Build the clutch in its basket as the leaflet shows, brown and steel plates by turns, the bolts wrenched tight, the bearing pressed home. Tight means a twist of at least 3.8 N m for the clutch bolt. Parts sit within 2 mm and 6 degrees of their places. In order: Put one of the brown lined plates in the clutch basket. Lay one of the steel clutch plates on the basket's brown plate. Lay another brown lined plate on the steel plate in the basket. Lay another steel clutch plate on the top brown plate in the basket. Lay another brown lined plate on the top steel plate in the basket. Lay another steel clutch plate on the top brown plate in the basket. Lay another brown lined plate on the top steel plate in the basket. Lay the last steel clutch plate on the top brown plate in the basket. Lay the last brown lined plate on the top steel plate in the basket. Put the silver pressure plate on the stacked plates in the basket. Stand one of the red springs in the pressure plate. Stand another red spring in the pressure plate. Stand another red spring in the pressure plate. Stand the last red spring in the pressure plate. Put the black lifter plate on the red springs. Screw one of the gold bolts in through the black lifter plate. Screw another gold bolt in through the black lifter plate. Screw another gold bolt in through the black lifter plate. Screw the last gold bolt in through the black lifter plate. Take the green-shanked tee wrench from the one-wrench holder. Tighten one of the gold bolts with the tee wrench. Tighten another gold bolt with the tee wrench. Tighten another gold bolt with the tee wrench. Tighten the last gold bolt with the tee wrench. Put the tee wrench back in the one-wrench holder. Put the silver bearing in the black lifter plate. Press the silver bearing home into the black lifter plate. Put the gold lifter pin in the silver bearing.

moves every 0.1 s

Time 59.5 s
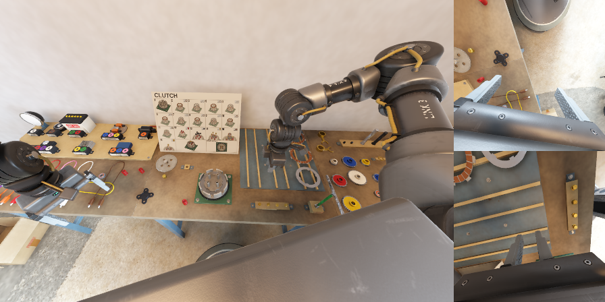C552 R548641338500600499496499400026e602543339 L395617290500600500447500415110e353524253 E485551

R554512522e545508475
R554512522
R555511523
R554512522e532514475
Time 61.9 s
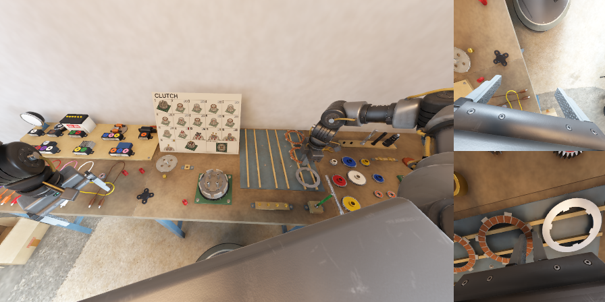C552 R596661357500600500496500400013e629556320 L395618290500600500447500415110e353524254 E485551

R499490500
R496478499
R484469493500499500500
R470466487500497500500
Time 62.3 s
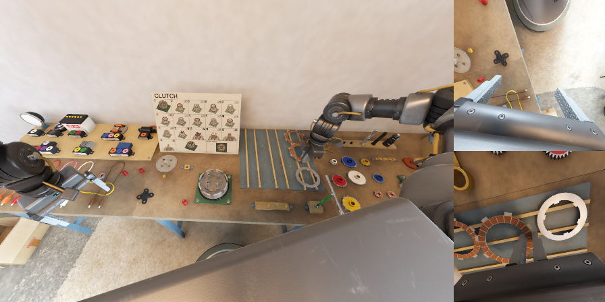C552 R591651355500600500498500400013e630553319 L395618290500600500447500415110e352524254 E485551

R455474482500495500500
R445484478500494500500
R441490476499493500500e469493527
R442491475499494500500e463493529
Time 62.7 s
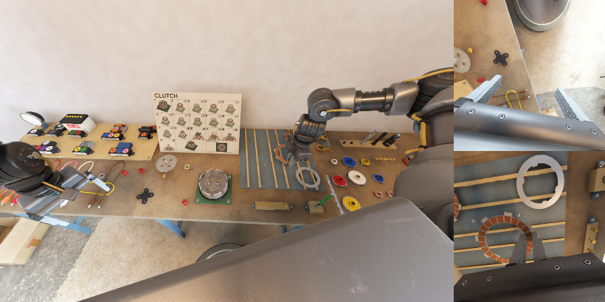C552 R568644346501600500507500400013e621549327 L395617290500600500447500415110e353524254 E485551

R442491475499494500500e457494530 L500500500
R442491475500494501500e451493529
R442491475500494501500
R442491476500494500500
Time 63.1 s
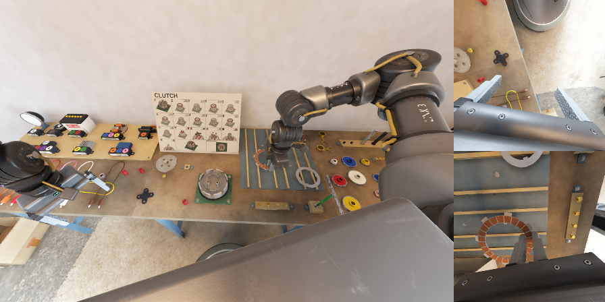C552 R543640335500600500515500401013e601546339 L395617290500600500447500415110e353524254 E485551

R441491476499493500500
R441491475499493500500e430486517
R442491475500494501500e428480510
R442491475500494500500e428483505
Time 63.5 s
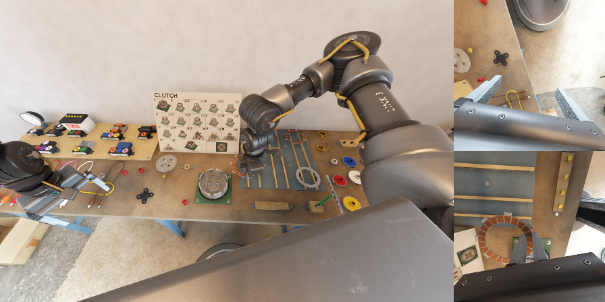C552 R518636325501600500525500403013e571541347 L395617290500600500447499415110e353524254 E485551

R442491476500494500500e431491499
R442492476500494501500e434494494
R448496478500494501500
R457503481499495500500
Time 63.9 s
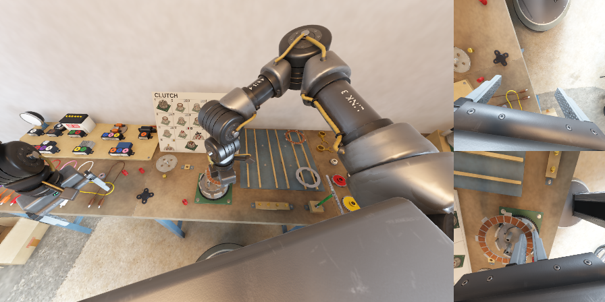C552 R495634315501600500533500406013e543538345 L395617290500600500447500415110e353524254 E485551

R473514488
R489523495500499501500
R498524500
R501520501
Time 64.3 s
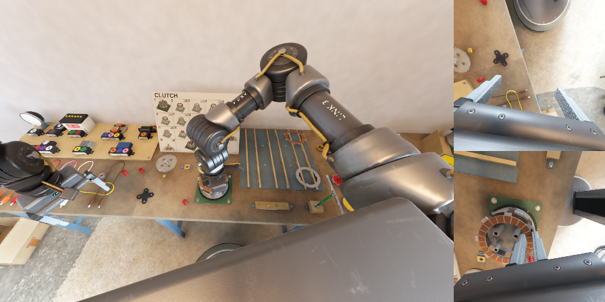C552 R490643313500600500535499406013e534545344 L395617290500600500447500415110e353524253 E485551

R501511500
hold
R500500500
L500500499
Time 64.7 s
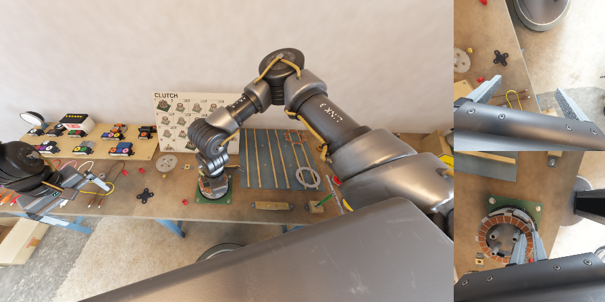C552 R490645313500600500535500406013e534548344 L395617290500600500447500415110e353524254 E485551

hold
hold
R501501500
R500502499500501500510
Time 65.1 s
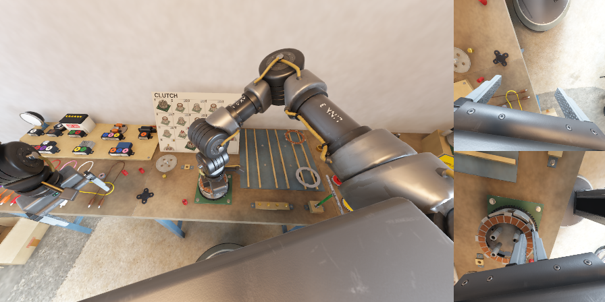C552 R490645313500600500535500406013e534548344 L395617290500600500447500415110e353524253 E485551

R500501499500501500505
R500500500
hold
R499498503
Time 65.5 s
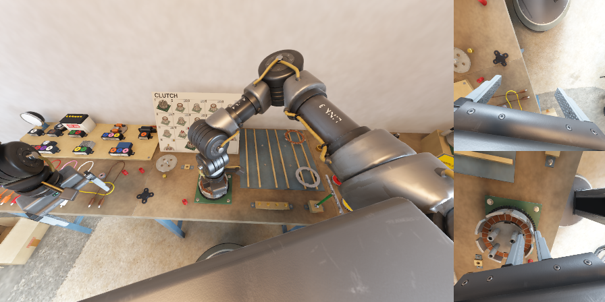C552 R490645312500600499534499406023e533549344 L395617290500600500447500415110e353524254 E485551

R499489503
R500478504
R504466503e507469498
R511460505501500500508e517463500
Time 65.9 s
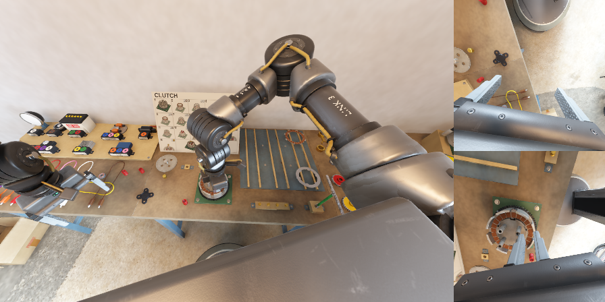C552 R491635313500600500534500406018e536542344 L395617290500600500447500415110e353524253 E485551

R528471509500502500500e531473502
R544489515500504500500 L501500501
R554504519500505500500
R558511520500505500500
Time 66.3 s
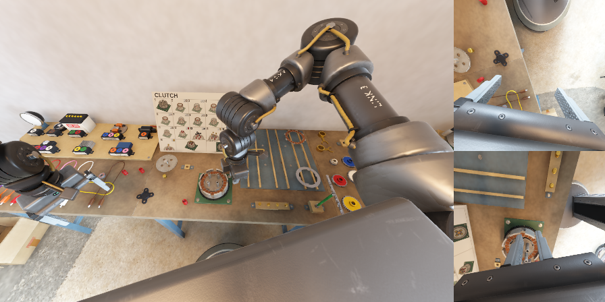C552 R510631320500600500528500404026e554535346 L395617290500600500447500415110e353524254 E485551

R559514519500505499500
R558514519500504499500
R557513519500504500500e566510490
R557513520500505500500 L500500499
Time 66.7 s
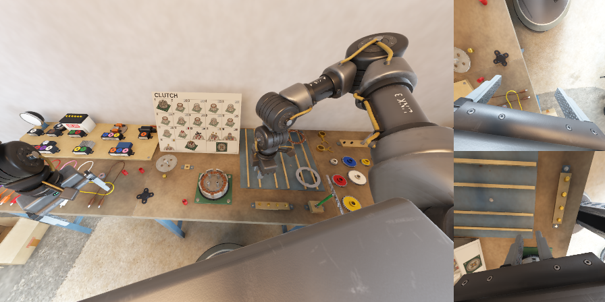C552 R535637328500600500522500402026e583541345 L395617290500600500447500415110e353524254 E485551

R558513520500505500500
R558514519500505500500 L500499500
R558514519500505499500
R557513520501505499500e550508470 L500500500
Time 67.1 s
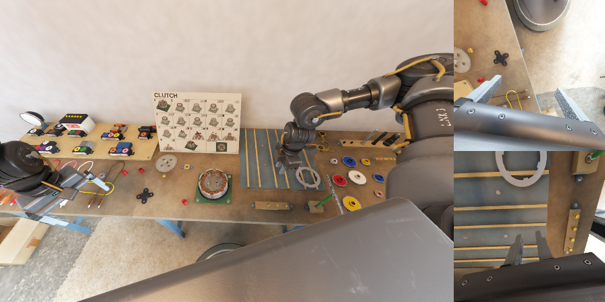C552 R560643337500600499514499401026e610546334 L395617290500600500447500415110e352524253 E485551

R556513520501505500500e545506468
R556513520500505500500
R557513519500505500500
R554512518501504500500
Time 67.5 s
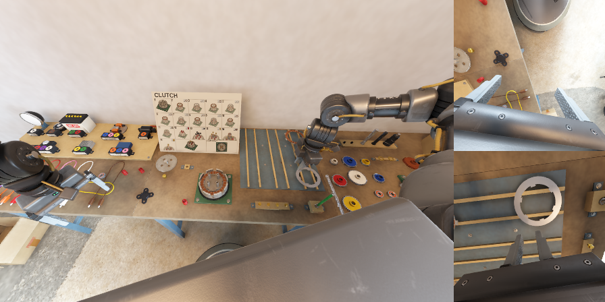C552 R584649345500600499507499400026e628550320 L395617290500600500447500415110e353524253 E485551

R543509515501503499500
R529506510500503499500
R513503505
hold
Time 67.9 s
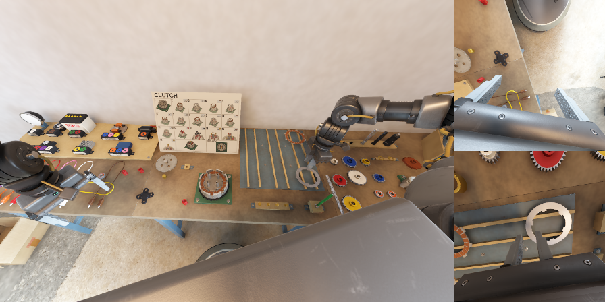C552 R595651349500600499504499400026e634552314 L395617290500600500447500415110e353524253 E485551

hold
hold
R499505500
R499512500
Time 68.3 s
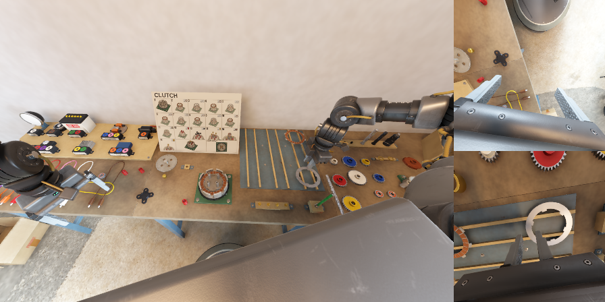C552 R594653349500600499504499400026e634552315 L395617290500600500447500415110e353524254 E485551

R499516500
R499517500
R499515500
R500512500500500500481
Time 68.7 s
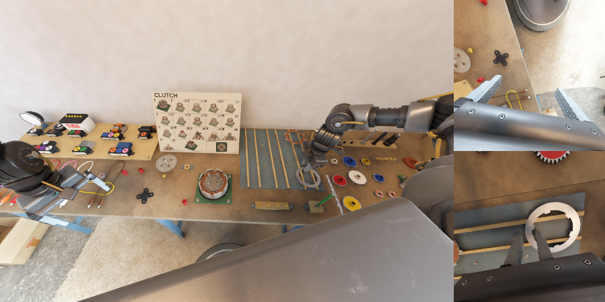C552 R594659349500600499504499400026e632555316 L395617290500600500447500415110e353524253 E485551

R500506500
hold
hold
hold
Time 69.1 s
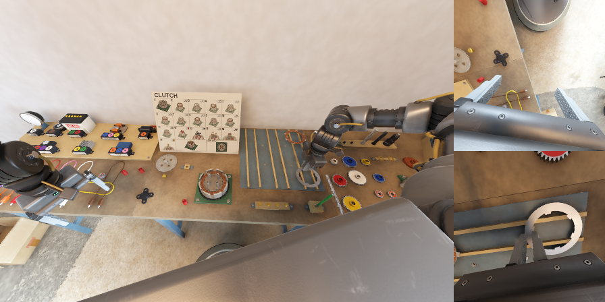C552 R594660349500600499504499400013e632556317 L395617290500600500447500415110e353524254 E485551

hold
R500498499
R499490499
R495482499
R479478497500501500500
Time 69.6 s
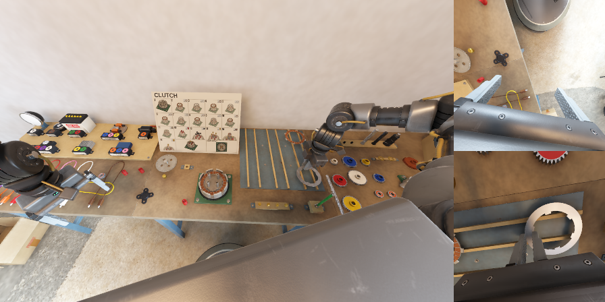C552 R593656349500600500504500400013e633554316 L395617290500600500447500415110e353524253 E485551

R462478495500502500500
R449482494500502500500e474489526
R444487494500503500500
R442488493499503500500
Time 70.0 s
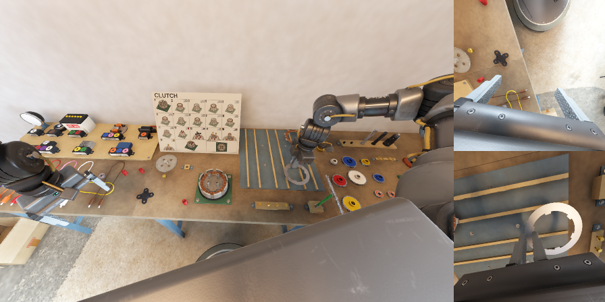C552 R574649346500600501500501400013e623551326 L395617290500600500447500415110e353524254 E485551

R442489492499503500500
R441488492500503500500e452491531
R441488492500503500500
R441488493500503500500
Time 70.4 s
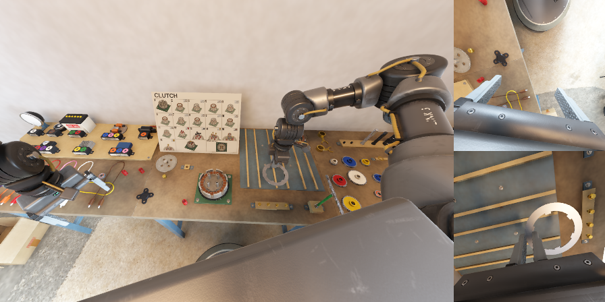C552 R549644343501600500496500400013e602548339 L395617290500600500447499415110e353524254 E485551

R441489493499503500500
R442488493499503501500
R442488493500503501500e443491512
R442488493500503500500e442490509
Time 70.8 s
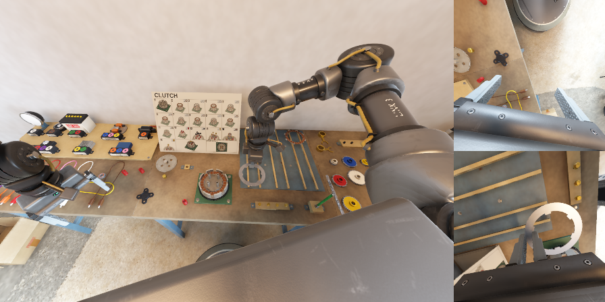C552 R523639340500600500491500400013e578545346 L395617290500600500447500415110e353524253 E485551

R442488492500503500500e440484504
R441488493500503501500e440481499
R444490493500502501500e446486496
R452496494500502501500
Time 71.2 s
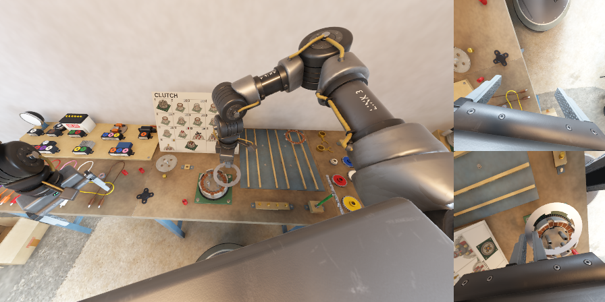C552 R498634337500600500487500401013e552538347 L395617290500600500447500415110e353524254 E485551

R462504495500502500500
R478515497
R492521499
R500522500
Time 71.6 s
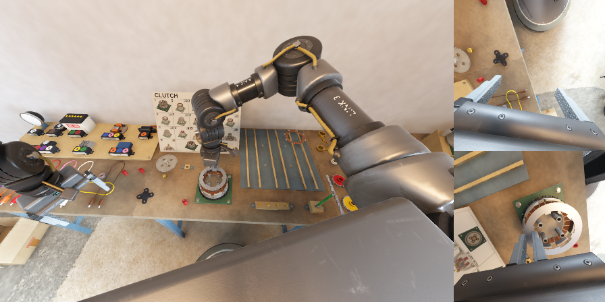C552 R488640336501600499485500401013e541544346 L395617290500600500447500415110e353524254 E485551

R501518501
R500510500
hold
R500500499
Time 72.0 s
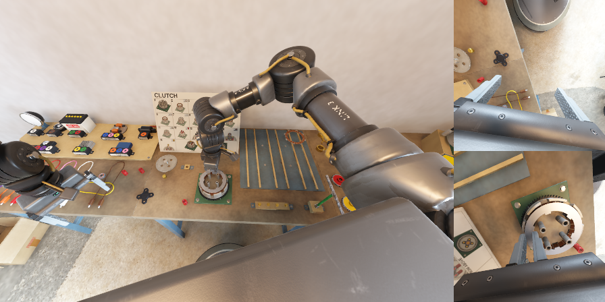C552 R487645336500600500485500401013e540547346 L395617290500600500447500415110e353524254 E485551

hold
hold
hold
R501501501500501500500
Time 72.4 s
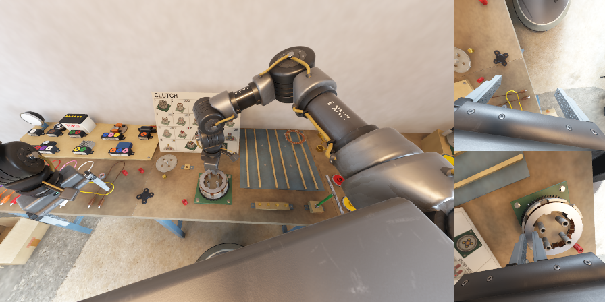C552 R487645336500600500485500401013e540547346 L395617290500600500447500415110e353524254 E485551

R501502501500501500510
R500502500500500500506
hold
hold
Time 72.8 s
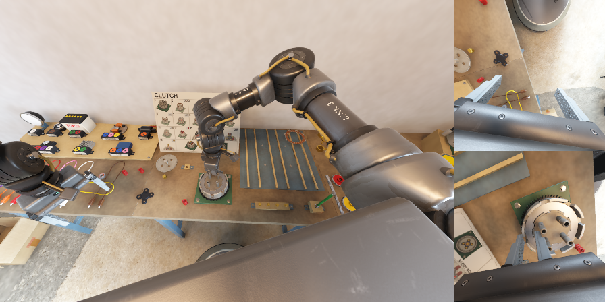C552 R487645336500600500485500401020e540548346 L395617290500600500447500415110e353524254 E485551

hold
hold
R501498500
R501490500
R501479500
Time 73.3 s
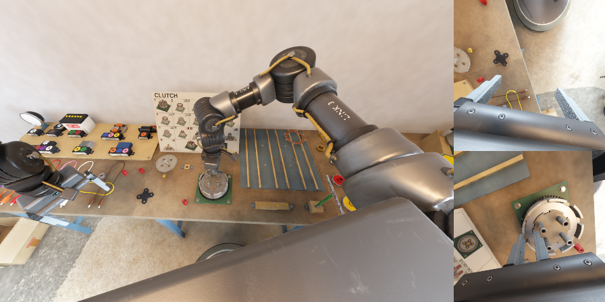C552 R488644336500600500485500401019e541547346 L395617290500600500447500415110e353524254 E485551

R504467502
R510461505500500500507e516468499
R525471512
R540488519500499500500
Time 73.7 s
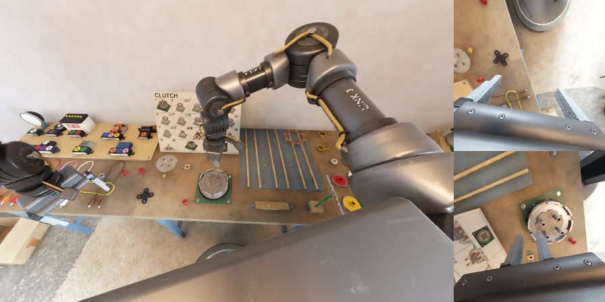C552 R493630339500600500485500401026e548536346 L395617290500600500447500415110e353524254 E485551

R551502525500498500500
R554510527500498500500
R554513526500498500500e550506499
R553512526e547504496
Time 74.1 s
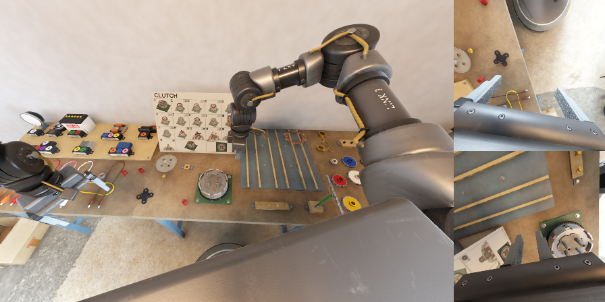C552 R515633349500600500488500401026e570538346 L395617290500600500447500415110e352524253 E485551

R553511526500498500500e544506494
R554512527e543507492
R555513527500499500500e541506490
R555512526500499500500
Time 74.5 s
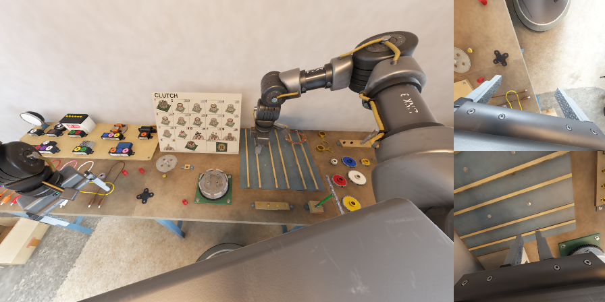C552 R538638361500600499490499401026e589540343 L395617290500600500447500415110e353524254 E485551

R554511526501498499500
R554512526501498499500
R554512527
R554512527500498500500
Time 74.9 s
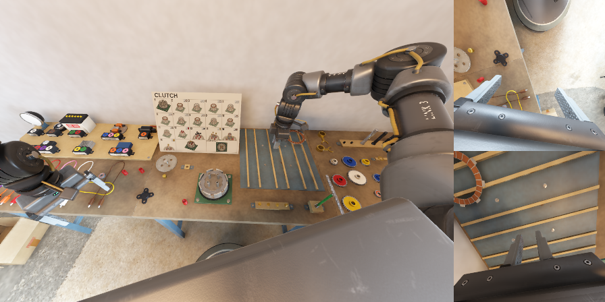C552 R561643372500600500492500400026e602544339 L395617290500600500447500415110e353524254 E485551

R554512527
R554512526
R553511526501498500500e510516495
R551511524e506519498
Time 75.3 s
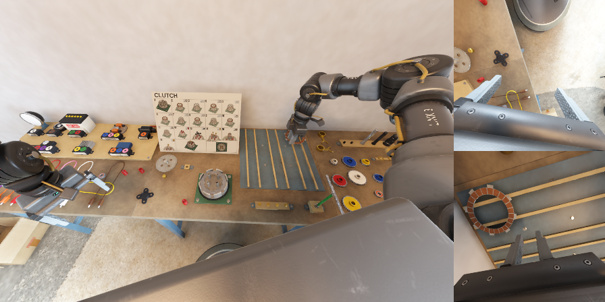C552 R584648384500600499495499400026e608549336 L395617290500600500447500415110e353524254 E485551

R540509519e500514500 Le500499500
R526506513500499499500
R512503507
hold
